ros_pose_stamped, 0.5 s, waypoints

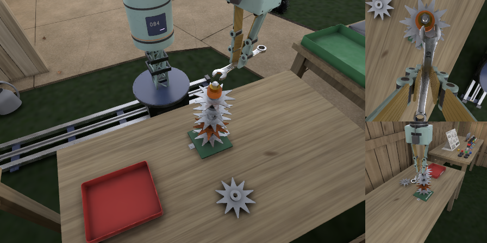R 904 44 337, -1 -1 -100, -97 -25 2, 20. Camera 1362 -327 741, -58 21 -79, 40 92 -4
pose: {position: {x: 0.9043, y: 0.0440, z: 0.3371}, orientation: {x: 0.790, y: -0.613, z: -0.002, w: 0.008}}
gripper: {position: 0.0197}

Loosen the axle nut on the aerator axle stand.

pose: {position: {x: 0.9120, y: 0.0423, z: 0.3246}, orientation: {x: 0.789, y: -0.614, z: -0.001, w: 0.001}}
gripper: {position: 0.0088}
